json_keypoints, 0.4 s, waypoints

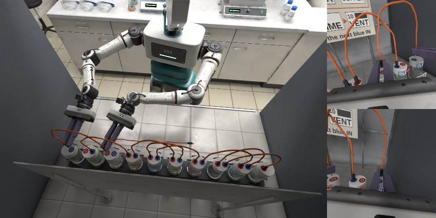R 771 -257 200, 98 11 -18, 11 -99 0, 11. L 731 -91 200, 98 -11 -18, -11 -99 -1, 11. Base. Camera 903 232 907, -52 -18 -83, -33 94 1
{"right": {"points": [653.4, -269.3, 221.5, 769.0, -241.0, 199.7, 772.4, -272.2, 199.8]}, "left": {"points": [613.4, -78.4, 221.5, 729.0, -106.8, 199.7, 732.4, -75.6, 200.0]}, "base": [0.0, 0.0, 0.000]}

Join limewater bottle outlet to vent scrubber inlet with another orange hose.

{"right": {"points": [656.7, -268.1, 217.3, 773.3, -246.2, 196.6, 775.3, -266.5, 196.7]}, "left": {"points": [616.0, -77.8, 217.7, 732.4, -100.6, 196.7, 734.6, -80.4, 196.8]}}
